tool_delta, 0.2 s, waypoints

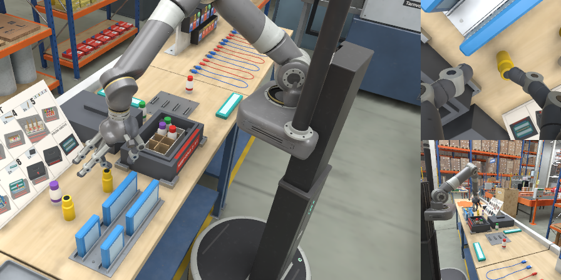R -193 820 901, -2 100 -1, -88 -2 -47, 48, tips 0 -37 176, 30 124 157, 0 34 178, -30 124 157. Base. Camera 965, 7 61 79, 99 -12 0

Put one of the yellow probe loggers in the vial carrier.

R513559504499500499501t500500500i500500500m500500500r500500500 B500500500
